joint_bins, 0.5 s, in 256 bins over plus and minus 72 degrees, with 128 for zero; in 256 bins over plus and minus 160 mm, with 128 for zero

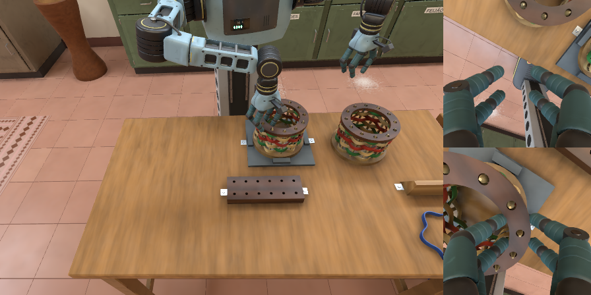R joints 96 24 -102 101 -86 78 -32, 434 -35 140, 0 2 -100, 30 -95 -2, 26, tips 18 -20 131, 19 22 131, -19 23 131, -19 -19 131. L joints 108 90 -99 136 -83 96 -27, 331 312 212, 0 -1 -100, 29 -96 1, 32, tips 19 24 131, 19 -24 131, -19 -24 131, -19 24 131. Torso joints 724. Base. Camera 1014 -265 742, -64 9 -76, 20 98 -5

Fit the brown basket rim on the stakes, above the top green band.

133 127 131 128 133 135 128 139 129 113 128 128 141 128 128 141 128 128 112 128 128 128 128 128 128 128 128 72 128 128 128 128 128 128 128 128 128 128 128 128 128 128 128 128
